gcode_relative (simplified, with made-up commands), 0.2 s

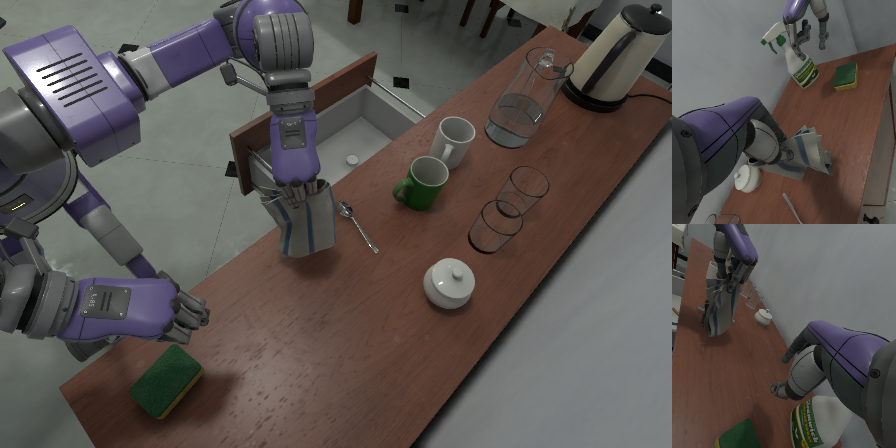R 509 99 1033, 17 20 -97, 62 74 26, 21, tips 15 22 124, 15 73 125, 7 43 74, -10 40 66. L 459 336 1032, 12 6 -99, -78 62 -6, 0, tips 15 -37 125, 17 -53 126, 6 -45 63, -10 -43 56. Camera 728 101 1545, -32 41 -85, 70 71 8

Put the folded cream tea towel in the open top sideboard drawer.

T1 G91 G1 X0.0 Y0.0 Z0.0 A0.0 B0.0 C0.0 S21.5
T2 G91 G1 X0.4 Y10.2 Z2.4 A-1.7 B2.7 C7.7 S0.2
